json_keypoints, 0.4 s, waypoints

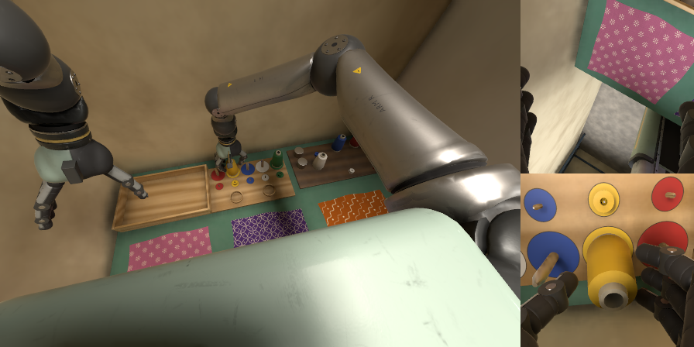R 536 20 879, 1 4 -100, -1 100 4, 56, tips 0 -36 145, 23 33 146, 0 38 147, -23 32 146. L 314 289 1148, -31 29 -91, 25 -89 -37, 126, tips 0 76 145, 23 -74 147, 0 -74 147, -23 -74 147. Base. Head -12 60. Camera 118 -13 1491, 49 -10 -87, -21 -98 0
{"right": {"points": [534.0, 15.7, 998.7, 536.0, -18.0, 877.3, 535.3, 58.2, 880.2], "thumb": [0.0, -35.8, 145.1], "index": [23.0, 33.0, 146.0], "middle": [0.0, 38.2, 146.6], "ring": [-23.0, 32.5, 146.3]}, "left": {"points": [350.9, 253.6, 1256.5, 332.3, 223.4, 1120.6, 296.0, 354.0, 1175.1], "thumb": [0.0, 75.7, 144.9], "index": [23.0, -74.0, 146.6], "middle": [0.0, -74.0, 146.6], "ring": [-23.0, -74.0, 146.6]}, "base": [0.0, 0.0, 0.000], "head": [-0.209, 1.046]}

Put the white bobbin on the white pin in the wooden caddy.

{"right": {"points": [534.0, 15.7, 1004.7, 536.0, -17.3, 883.4, 535.4, 57.5, 886.1], "thumb": [0.0, -37.3, 145.1], "index": [23.0, 34.2, 146.1], "middle": [0.0, 35.2, 146.6], "ring": [-23.0, 34.3, 146.5]}, "left": {"points": [351.5, 252.6, 1256.5, 332.9, 222.5, 1120.5, 296.6, 353.1, 1175.0]}, "base": [-0.4, 0.4, 0.000]}
